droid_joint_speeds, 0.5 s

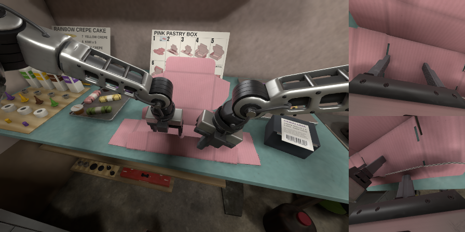R joints 110 29 -117 117 -86 48 -90, 385 -21 47, 11 33 -94, -8 -94 -34, 0. L joints 110 28 -123 111 -98 60 -95, 448 103 17, 28 1 -96, 3 -100 0, 85. Torso joints 309. Base. Camera 120 15 390, 74 14 -66, 18 -98 0

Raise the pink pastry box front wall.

[0.24, -0.21, 0.03, 0.31, -0.11, 0.19, 0.50, 1.00, 0.00, 0.00, 0.00, 0.00, 0.00, 0.00, 0.00, 0.22, 0.001, 0.000, 0.000, 0.000]
